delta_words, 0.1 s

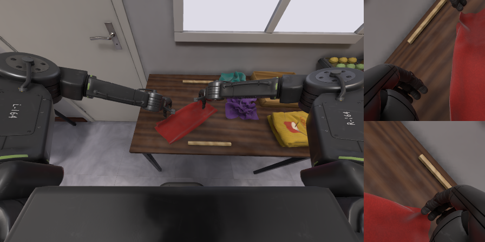R 113 525 450, 0 100 0, -12 0 99, 60, tips 13 3 104, 18 76 106, 4 75 105, -11 76 102, -23 78 91. L -77 526 393, -1 100 0, -25 -1 -97, 60, tips 12 -3 105, 18 -76 105, 3 -76 105, -10 -76 102, -23 -76 91. Base. Head 0 58. Camera 1363, 0 85 53, 100 0 0

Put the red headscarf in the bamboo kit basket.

R near 24 cw 9 close 1t500500500i500500500m500500500r500500500l500500500 L right 18 away 10 cw 14 tipright 1 open 1t500500500i500500500m500500500r500500500l500498499 B500500500 E500500
